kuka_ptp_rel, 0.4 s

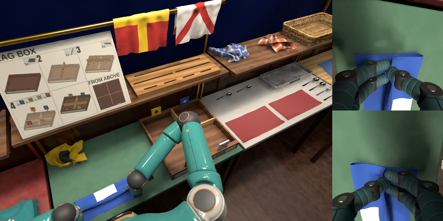R joints 100 49 -103 133 51 -73 -64, 368 -102 810, 33 0 -95, -95 1 -33, 0, tips 0 -8 144, 12 4 145, -12 3 146. L joints 62 59 -65 138 43 -91 -91, 372 160 813, 35 0 -94, 94 0 35, 0, tips 0 7 144, 12 -5 145, -12 -5 146. Torso joints 450. Base. Camera -85 -11 1795, 61 -35 -71, -48 -88 2

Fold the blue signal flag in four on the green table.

R: PTP_REL {A1 0.28, A2 -0.05, A3 0.32, A4 0.09, A5 1.96, A6 0.22, A7 -0.54}
R: GRIP(47.3)
R: SET_thumb({thumb_x 0.0, thumb_y -26.5, thumb_z 4.9})
R: SET_index({index_x 0.0, index_y 25.6, index_z 3.0})
R: SET_middle({middle_x 0.0, middle_y 25.0, middle_z 2.0})
L: PTP_REL {A1 0.23, A2 0.08, A3 0.38, A4 -0.08, A5 2.30, A6 -0.23, A7 -0.18}
L: GRIP(46.9)
L: SET_thumb({thumb_x 0.0, thumb_y 27.8, thumb_z 3.8})
L: SET_index({index_x 0.0, index_y -25.3, index_z 1.9})
L: SET_middle({middle_x 0.0, middle_y -24.5, middle_z 1.9})
